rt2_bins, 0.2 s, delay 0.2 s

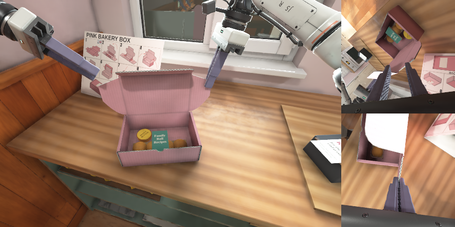R 588 -173 196, -3 23 -97, 100 -3 -4, 2. L 571 173 256, -3 -74 -67, 63 50 -59, 36. Base. Camera 153 -8 455, 75 -7 -66, -9 -100 0

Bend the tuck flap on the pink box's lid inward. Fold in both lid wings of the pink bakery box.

0 128 128 128 128 128 128 255 133 129 123 173 106 77 183 128 128 128
